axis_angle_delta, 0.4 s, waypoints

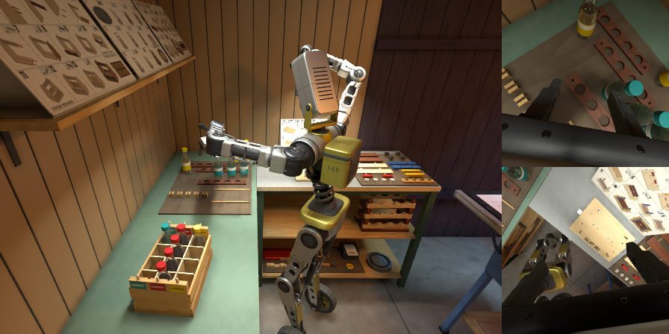R 300 -357 508, 0 0 -100, 0 -100 0, 110. L 637 87 219, 55 -14 -82, -25 -97 0, 66. Base. Camera -366 1071 826, 52 -73 -45, -81 -58 0

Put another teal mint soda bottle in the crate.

right position: 0.1 0.1 0.0; rotation: -0.85 0.53 0.03 0.1
left position: 0.0 0.1 0.0; rotation: -0.65 -0.72 -0.23 0.1
base: 0.0 0.0 -7.9
